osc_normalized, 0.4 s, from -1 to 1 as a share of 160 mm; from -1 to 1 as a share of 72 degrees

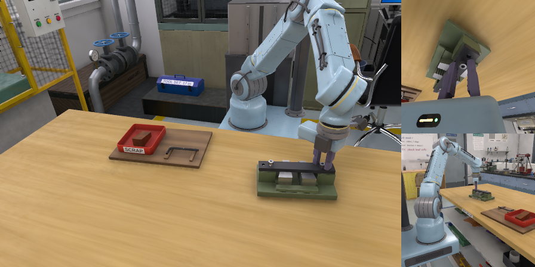R 517 290 78, 1 0 -100, 52 85 1, 20. Camera 1150 225 549, -78 -32 -53, -34 94 -7

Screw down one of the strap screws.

[-0.049, 0.000, 0.004, -0.006, -0.004, 0.696, 0.45]
